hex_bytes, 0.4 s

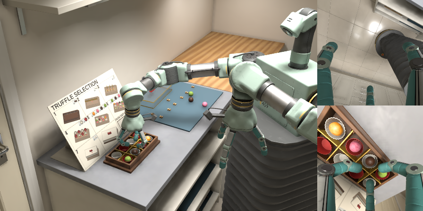R -105 865 1173, 0 100 0, -20 0 -98, 37, tips 0 -26 133, 23 13 133, -22 13 133. L 227 627 825, 0 100 0, -40 0 92, 142, tips 0 82 147, 71 -41 147, -71 -41 147. Base. Camera 1786, 0 50 87, 100 0 0

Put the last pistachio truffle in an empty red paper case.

96D33D7E77F880372ABC88008008008008008008008008007FA80F7FC800800800000800800800800800800800800800800800800
